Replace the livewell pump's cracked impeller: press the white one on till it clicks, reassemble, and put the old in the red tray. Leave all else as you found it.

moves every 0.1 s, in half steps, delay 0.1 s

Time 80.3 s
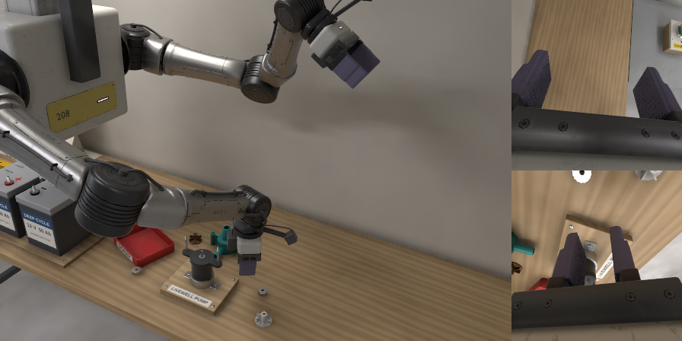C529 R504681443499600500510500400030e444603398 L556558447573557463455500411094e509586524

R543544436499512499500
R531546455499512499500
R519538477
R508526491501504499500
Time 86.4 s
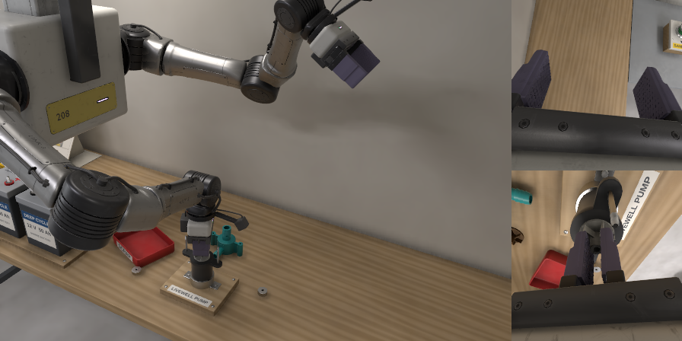C529 R475676455500600500499500400012e438601388 L556558447573557463455500411094e509586524

R500532500
R500534500
R500536500
R500534500
R500524500
R500512500
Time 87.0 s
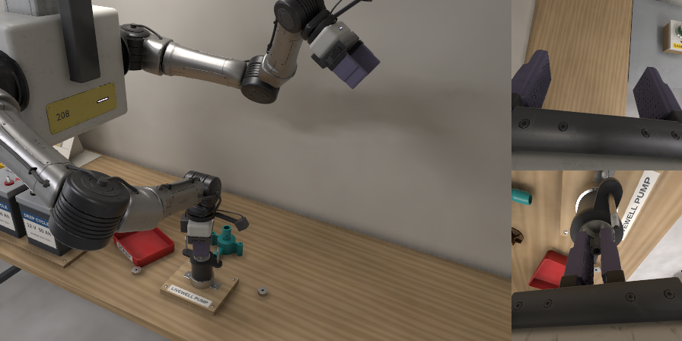C529 R475677455500600500499500400012e438601388 L556558447573557463455500411094e509586524

R500504500
R500498500
R500496500
hold
hold
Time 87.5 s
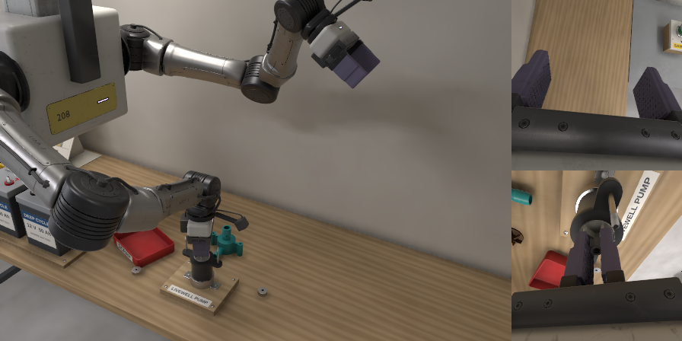C529 R475677455500600500499500400012e438601388 L556558447573557463455500411094e509586524

R500500500500500500500
hold
hold
hold
R500500500500500500518
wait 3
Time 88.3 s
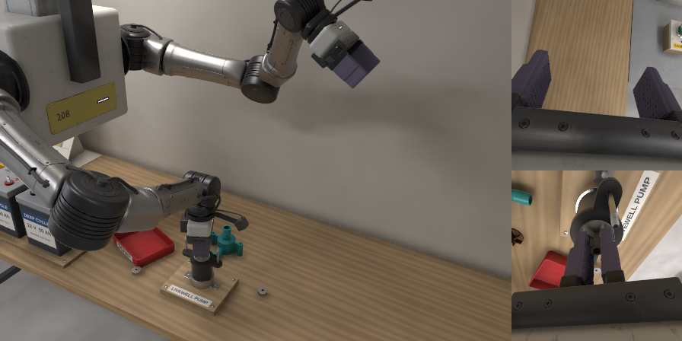C529 R475677455501600500498500400015e438601388 L556558447573557463455500411094e509586524

hold
hold
R500492500
R500474500500502500500
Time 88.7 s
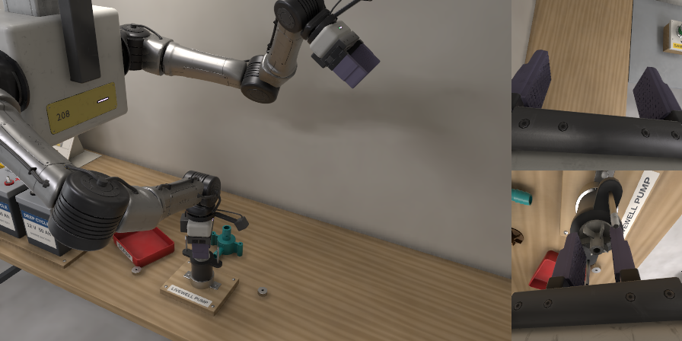C529 R475676455500600500498500400030e438601388 L556558447573557463455500411094e509586524

R503466508500518500500
R510474525500550503500
R516486547501578501500
R523496567500596500500
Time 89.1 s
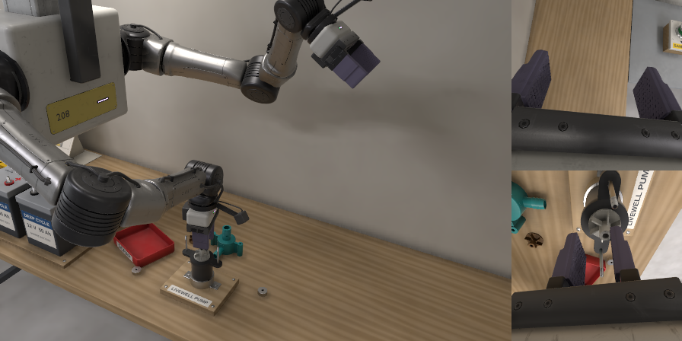C529 R476670459500600500473500404030e439600389 L556558447573557463455500411094e509586524

R529506578500606500500
R529512584500610500500
R529518584500610500500e523538581
R529522581500608500500
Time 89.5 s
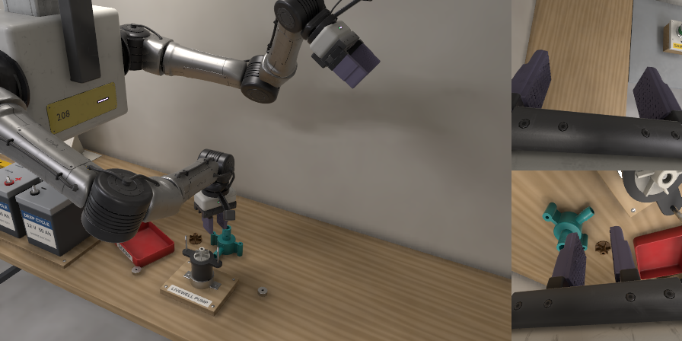C529 R482672476500600500412500453030e444609403 L556558447573557463455500411094e509586524

R526524573500608500500
R521526560500606500500
R513524542499590499500
R508520524499556499500
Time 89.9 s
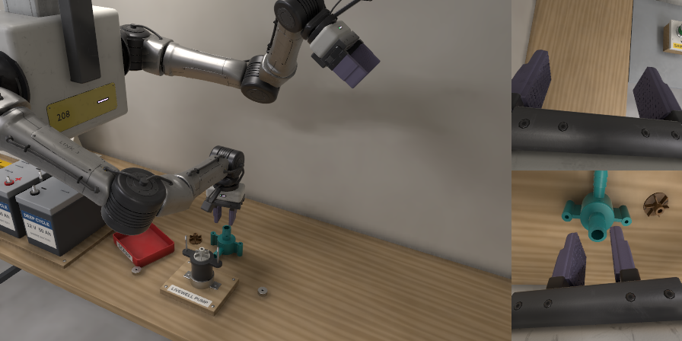C529 R487677491500600500405499530030e446617420 L556558447573557463455500411094e509586524

R505516510500526500500
hold
R500502500500502500500
hold
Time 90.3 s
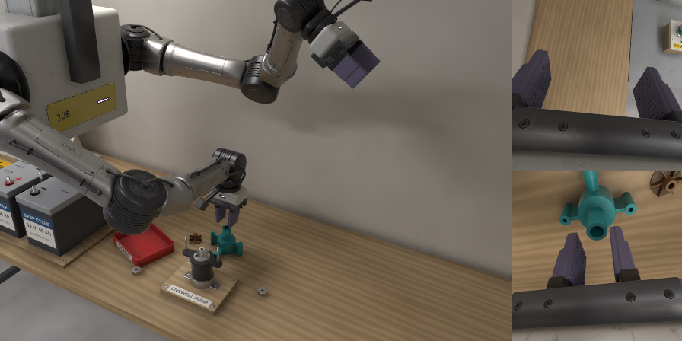C529 R488680493500600500412500548030e445621424 L556558447573557463455500411094e509586524

hold
R500520500500500500510
R500542500
R499548501
R501542501
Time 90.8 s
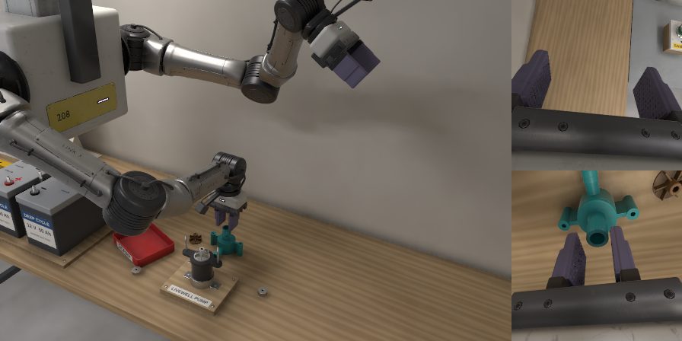C529 R488683493500600500412500548030e445623426 L556558447573557463455500411094e509586524

R501532501
R500522500
R500512500
hold
